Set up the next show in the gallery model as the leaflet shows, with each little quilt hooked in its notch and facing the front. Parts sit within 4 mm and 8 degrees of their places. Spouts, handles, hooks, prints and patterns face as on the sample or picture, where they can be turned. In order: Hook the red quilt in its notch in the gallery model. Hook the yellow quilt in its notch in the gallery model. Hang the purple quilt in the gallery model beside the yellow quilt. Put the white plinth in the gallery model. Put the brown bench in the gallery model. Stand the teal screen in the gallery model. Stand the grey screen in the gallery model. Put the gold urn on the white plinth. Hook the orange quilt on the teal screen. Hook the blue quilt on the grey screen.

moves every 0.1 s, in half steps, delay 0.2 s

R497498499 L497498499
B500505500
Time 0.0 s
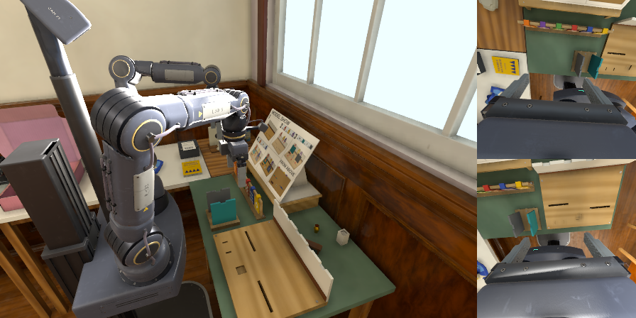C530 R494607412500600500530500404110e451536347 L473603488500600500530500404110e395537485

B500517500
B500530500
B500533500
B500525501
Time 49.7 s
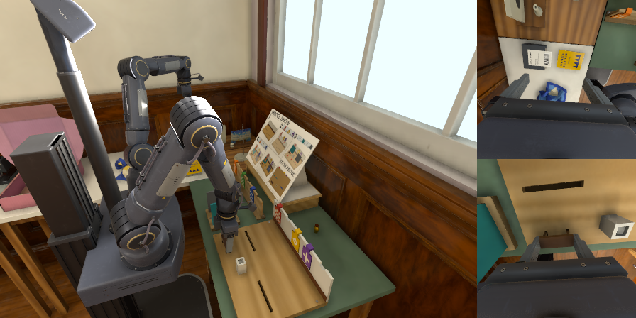C530 R482676405493600497530500405064e474548373 L429602573500600500530500405110e395539502

R503502497
R504502498
R500502500500500496500
R498504501502500490500
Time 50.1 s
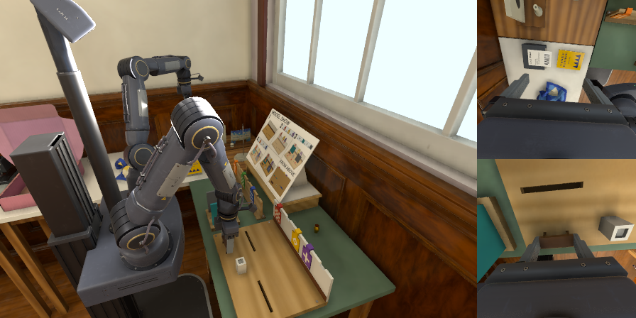C530 R483676405492600497530500405064e475548372 L429602573500600500530500405110e395539502

R497504499503500488500
R497504497504500490500
R497502497
R497502499
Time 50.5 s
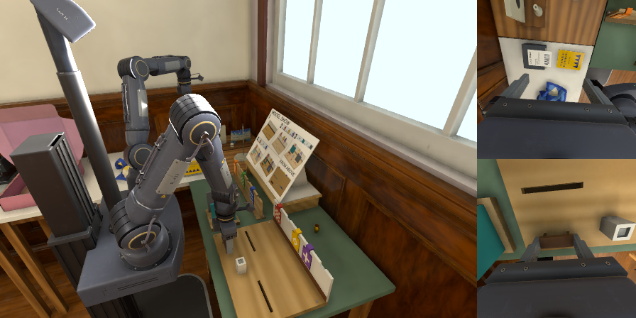C530 R483677405499600499530499405064e473547375 L429602573500600500530500405110e395539502

hold
hold
R498500496500500500513
hold
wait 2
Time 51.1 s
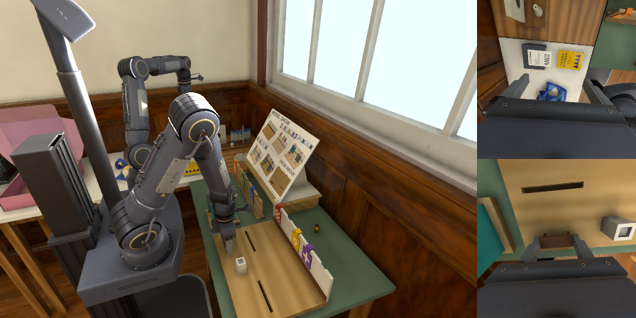C530 R483677405500600500530500405064e473547376 L429602573500600500530500405110e395539502

hold
hold
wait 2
R499486498
R498470501
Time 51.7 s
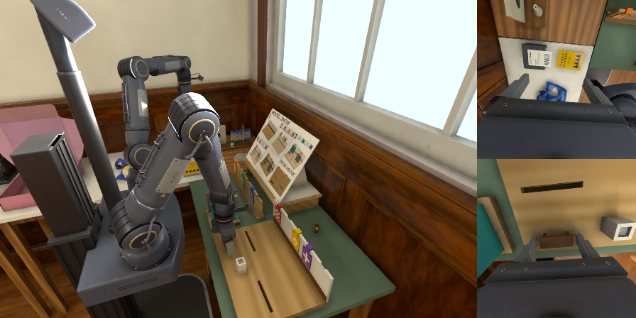C530 R482677405500600500530500405077e473547376 L429602573500600500530500405110e395539502

R498446505
R498430510500500500460
R497420528502500499460
R494420548502500499460
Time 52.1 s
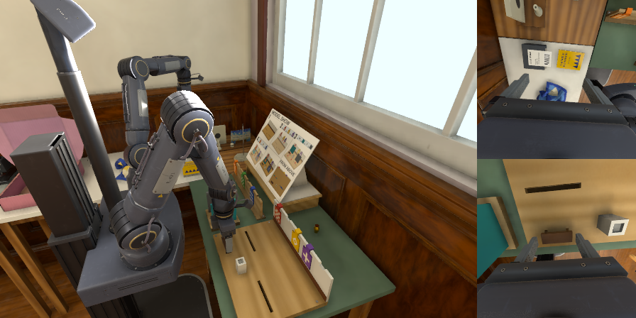C530 R482670406500600500530500405077e466542369 L429602573500600500530500405110e395539502

R493430566
R492438579500500500460
R489452587500500500468
R489466587
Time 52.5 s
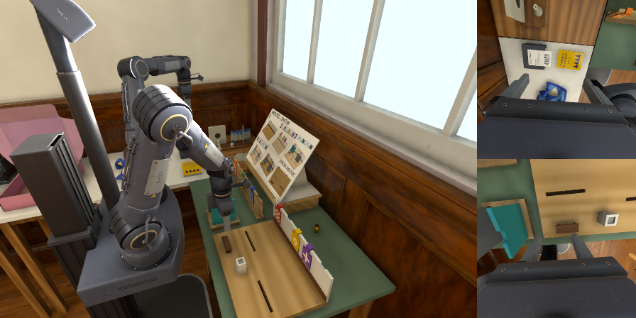C530 R482656414501600500530500405054e459539366 L429602573500600500530500405110e395539502

R492480579
R494496563
R495512535
R495518515
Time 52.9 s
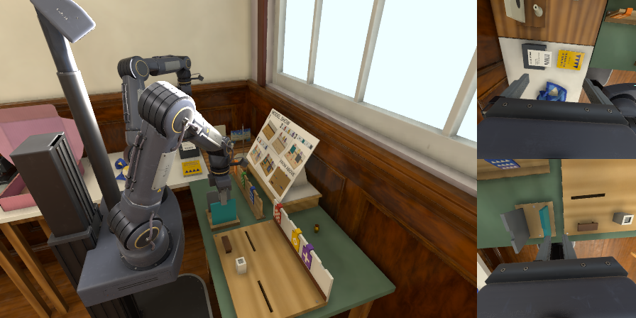C530 R480648434500600500530500404022e461540377 L429602573500600500530500405110e395539502

R498514501
hold
R499500498
hold
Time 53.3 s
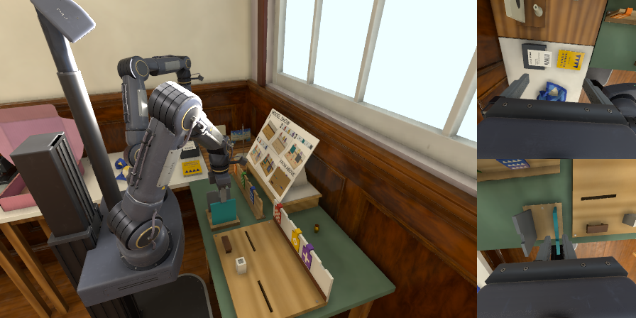C530 R479651438501600500530500405022e463541380 L429602573500600500530500405110e395539502

R499500498
R499510498
R498522496
R498534496
R498540496500500500493
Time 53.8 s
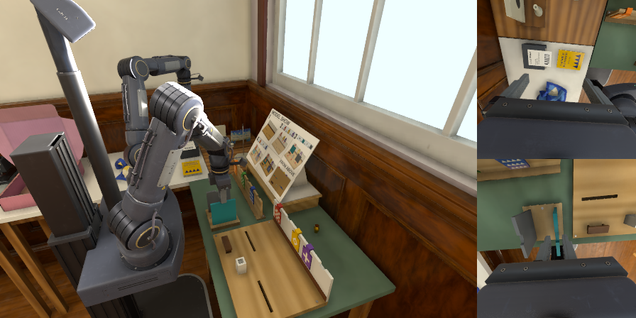C530 R479652438501600500530500405022e463541381 L429602573500600500530500405110e395539502

R499538498
R499528498
R499516498
hold
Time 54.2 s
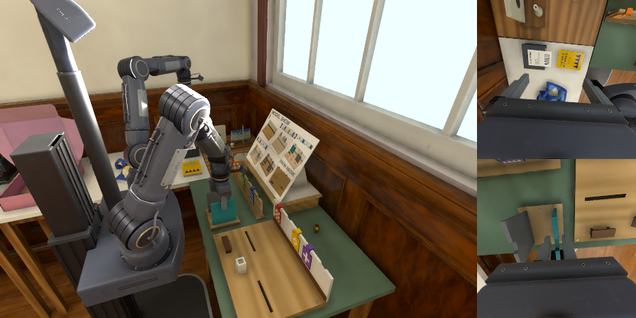C530 R479660438500600500530500405020e466544385 L429602573500600500530500405110e395539502

hold
R499498498500500500494
hold
R499498498500500500497
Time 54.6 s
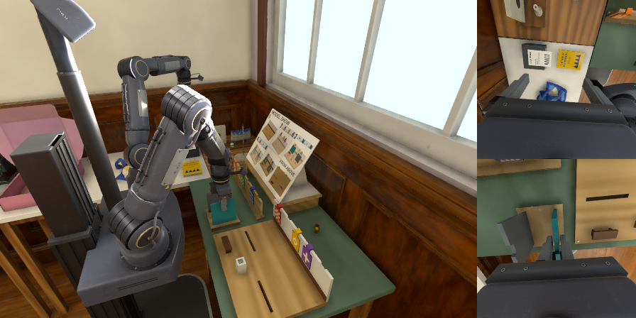C530 R479662438500600500530500405009e467544387 L429602573500600500530500405110e395539502

hold
hold
hold
R498486496502500499497
R498474496
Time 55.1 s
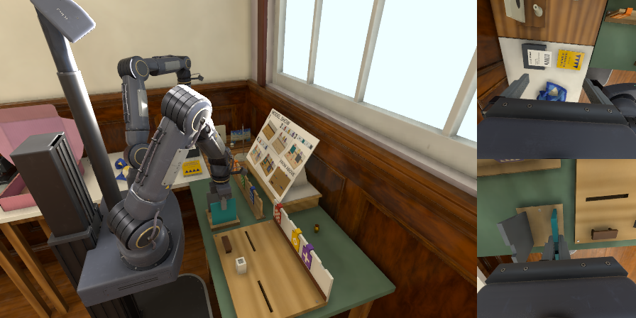C530 R479662438500600500530500405007e467545387 L429602573500600500530500405110e395539502

R498460496
R501450497500496500500
R504444494500484500500
R509446485498472501500
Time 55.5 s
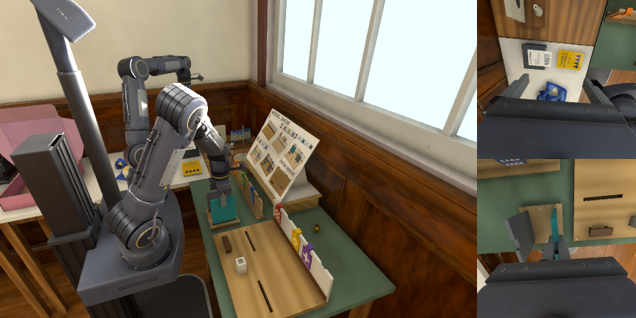C530 R479656437501600500530500405007e465543384 L429602573500600500530500405110e395539502

R512458482498466501500
R514468481498464501500
R515476479498462501500
R517478478499462498500
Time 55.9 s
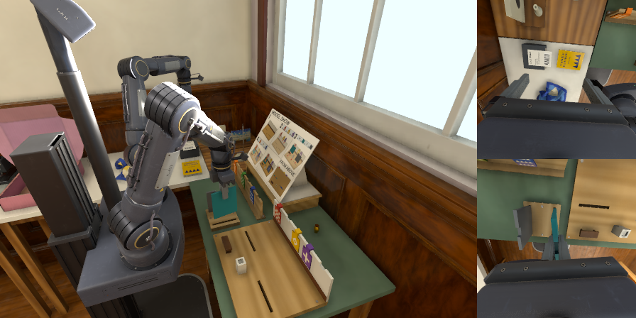C530 R482645435500600499551499414007e462540375 L429602573500600500530500405110e395539502

R518482475499462498500e503502472
R520484474497464499500
R522488471498464501500
R521490474500464500500
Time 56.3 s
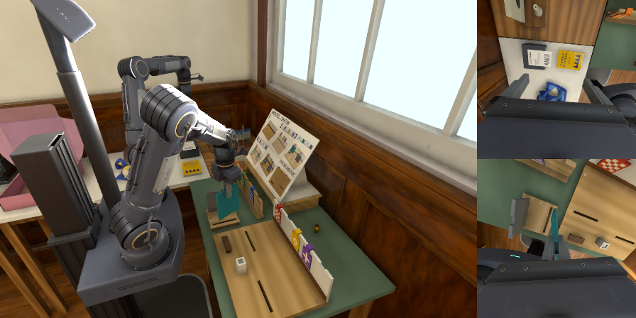C530 R486641430501600498573498431007e462541369 L429602573500600500530500405110e395539502

R522492471499464498500
R522496471499462498500
R522500471497462499500
R522502471497464499500
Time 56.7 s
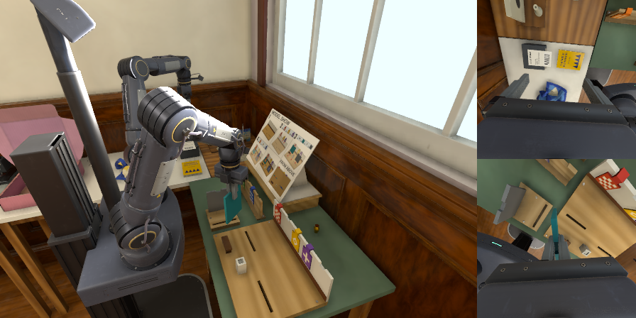C530 R491640425502600498588497453007e462541364 L429602573500600500530500405110e395539502

R522504471499464498500
R521506472499462498500
R520510474499462498500
R520514476499464498500
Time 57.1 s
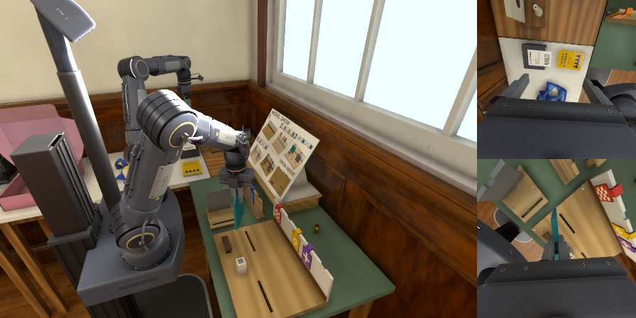C530 R495641420503600498597496475007e463541362 L429602573500600500530500405110e395539502

R518516477499464498500
R517518478499464498500
R515524479500464500500
R514528481500464500500
